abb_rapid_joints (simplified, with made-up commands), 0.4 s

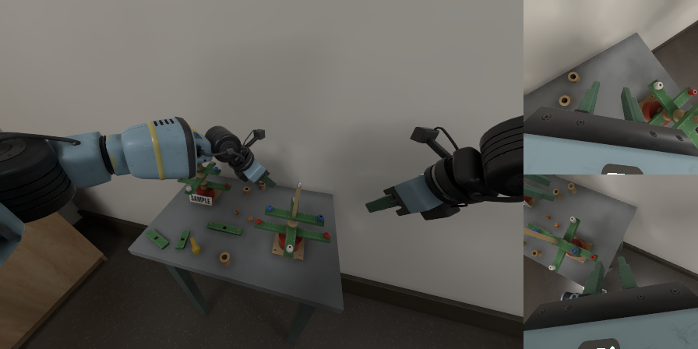R joints 149 69 -107 133 -94 69 43, 464 -253 1015, 46 19 -87, 39 -92 0, 26. L joints 126 19 -105 78 -78 42 -4, 642 -21 935, 31 -54 -79, -87 -50 0, 40. Torso joints 382. Base. Head 0 38. Camera 209 0 1297, 79 0 -62, 0 -100 0
T_ROB_R: MoveAbsJ [149.1,68.9,-106.9,132.5,-94.2,68.6,43.0], v10, fine, tool0;
T_ROB_R: g_MoveTo 26.2;
T_ROB_L: MoveAbsJ [126.3,18.8,-104.5,78.2,-77.9,41.6,-3.7], v10, fine, tool0;
T_ROB_L: g_MoveTo 39.6;
Set_torso [382.4];
Set_base [0.0,0.0,0.0];
Set_head [-0.2,38.3];

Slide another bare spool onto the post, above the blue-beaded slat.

T_ROB_L: MoveAbsJ [126.6,14.1,-111.5,72.8,-89.8,34.3,19.9], v150, fine, tool0;
T_ROB_L: g_MoveTo 42.6;
